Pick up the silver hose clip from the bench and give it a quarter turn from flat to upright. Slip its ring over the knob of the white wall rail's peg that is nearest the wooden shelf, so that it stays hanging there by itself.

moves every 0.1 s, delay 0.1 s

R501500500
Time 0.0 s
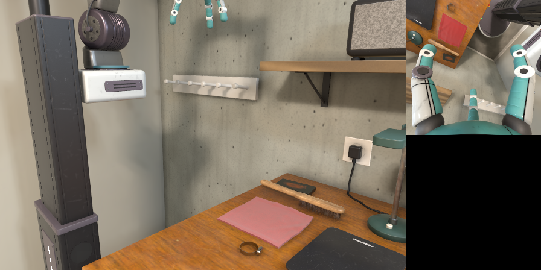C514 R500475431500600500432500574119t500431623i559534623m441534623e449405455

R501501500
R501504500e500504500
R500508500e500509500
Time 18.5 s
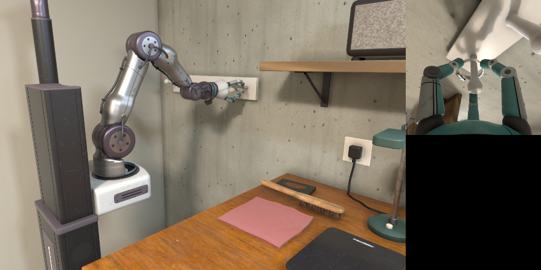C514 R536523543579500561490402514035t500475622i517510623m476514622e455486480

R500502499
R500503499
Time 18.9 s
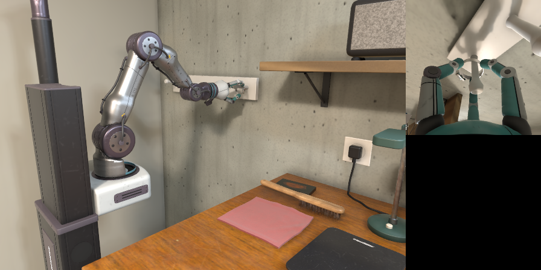C514 R536524543579500561489402514035t500475622i517510623m476514622e456486481

R500499499
hold
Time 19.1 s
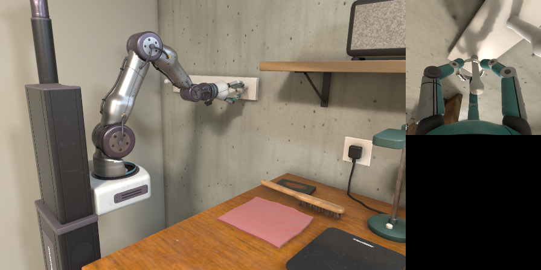C514 R535524543579500561489402514035t500476622i517510623m476514623e456486481

hold
R501500499
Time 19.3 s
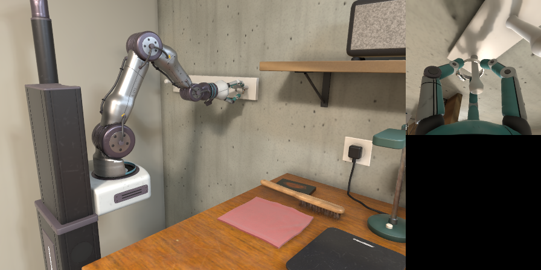C514 R535524543579500561490402514035t500475622i517510623m476514623e456486481

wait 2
Rt500505499i495497498m507496498
Rt500501500i499500500m501500500
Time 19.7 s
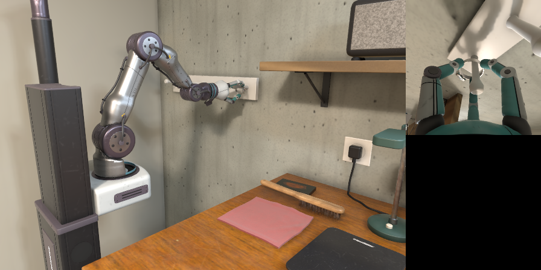C514 R536524543579500561490402514035t500475622i517510623m476514623e456486481

Rt500498500i502501500m498501500
Rt500496500i503502500m497502500
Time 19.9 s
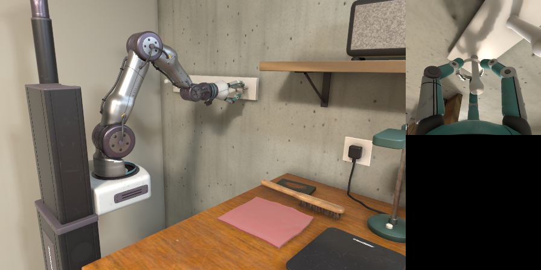C514 R536524543579500561490402514037t500474623i518510623m475514623e456486481

Rt500491500i512507500m492504500
Rt500484500i519511500m486508500
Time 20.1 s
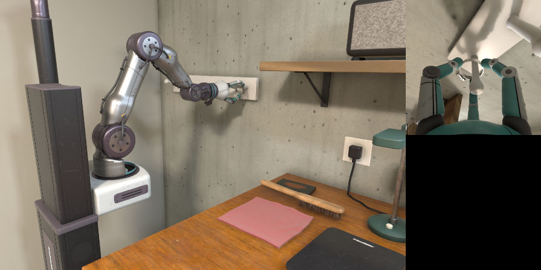C514 R536524543579500561490402514041t500472623i520512623m473515623e456486481

Ri516509500m490506500
Rm495503500
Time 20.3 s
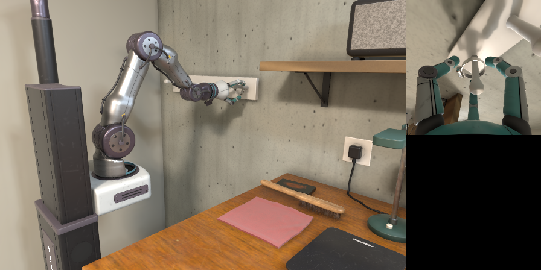C514 R536524543579500561490402514063t500462623i531518624m465520623e456486481

hold
hold
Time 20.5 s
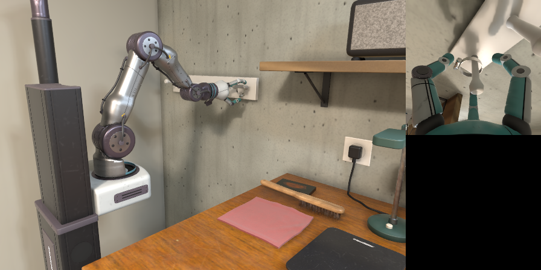C514 R536524543579500561490402514072t500457623i537521623m463521623e456486481

R499499498
R496499495
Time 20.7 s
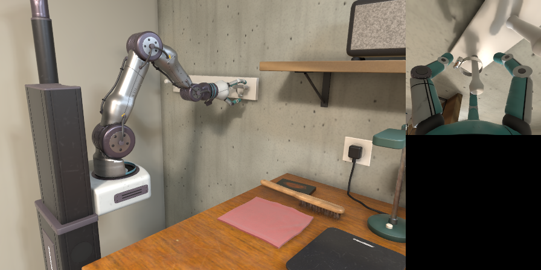C514 R536524543579500561490402514073t500457623i537522623m463522623e456486481

R492499491
R487497486
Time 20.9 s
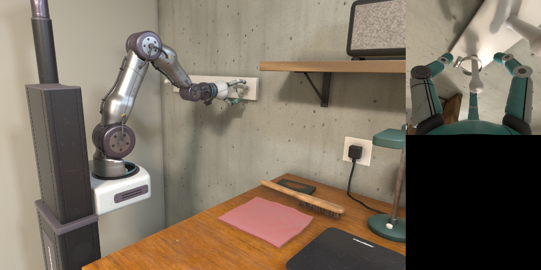C514 R534524542579500561490402514073t500457623i537522623m463522623e454485480

R480496480
R474495474500501500500
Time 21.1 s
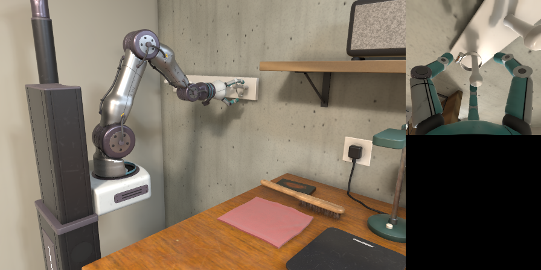C514 R531523539579500561490402514073t500457623i537522623m463522623e451484477

R472496472
R473496473500501500500
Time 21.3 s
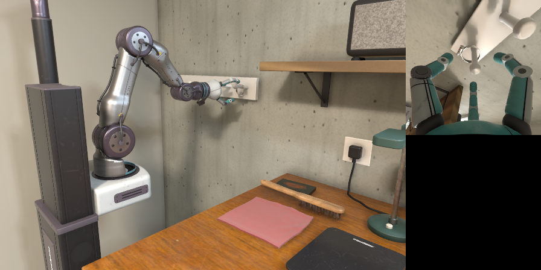C514 R523522532580500560490402514073t500457623i537522623m463522623e445482472

R477496477
R483497482500501500500
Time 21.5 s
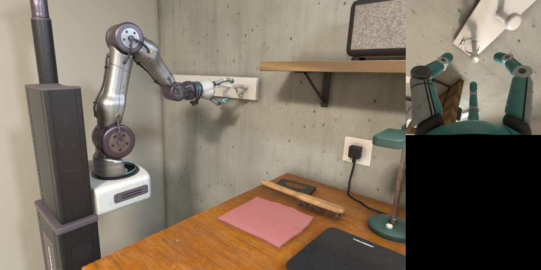C514 R519521528580500560489402514073t500457623i537522623m463522623e440480468

R490499489
R496500495
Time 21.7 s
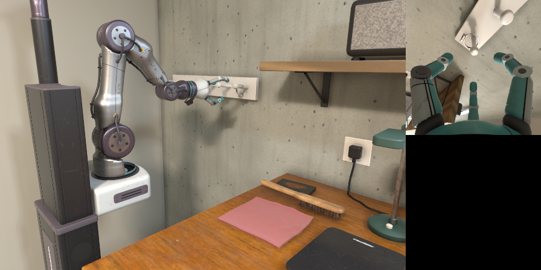C514 R516521524580500559489402514073t500457623i537522623m463522623e437480466

hold
hold
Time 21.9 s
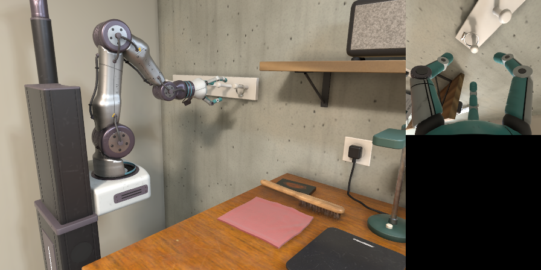C514 R515521524580500559489402514073t500457623i537522623m463522623e436480465

hold
hold
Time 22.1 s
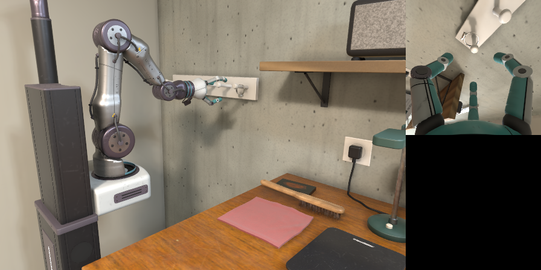C514 R515521524580500559490402514073t500457623i537522623m463522623e436480465

hold
hold
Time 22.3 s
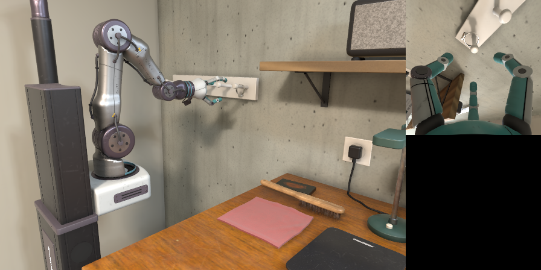C514 R515521524580500559490402514073t500457623i537522623m463522623e436480465

hold
hold
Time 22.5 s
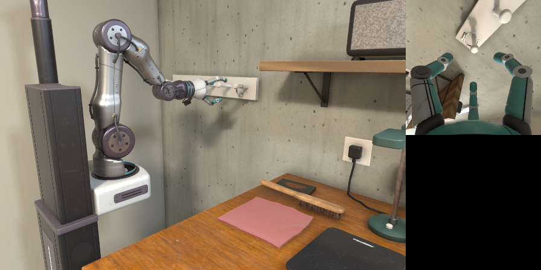C514 R515521524580500559490402514073t500457623i537522623m463522623e436480465

hold
hold
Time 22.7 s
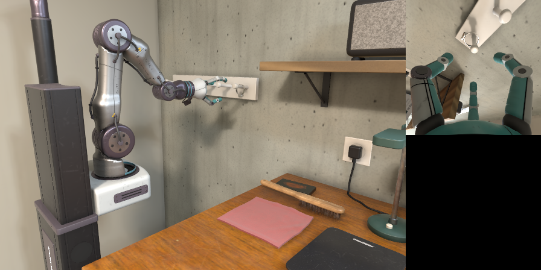C514 R515521524580500559490402514073t500457623i537522623m463522623e436480465

done
